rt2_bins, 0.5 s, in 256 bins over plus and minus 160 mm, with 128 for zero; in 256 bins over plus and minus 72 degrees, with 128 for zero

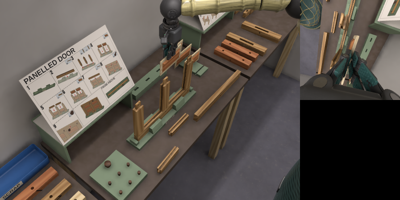R 823 -236 310, 1 -5 -100, 100 -6 1, 6. Camera 285 661 1187, 38 -54 -75, -81 -58 0

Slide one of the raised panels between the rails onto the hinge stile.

0 111 224 178 126 128 128 255
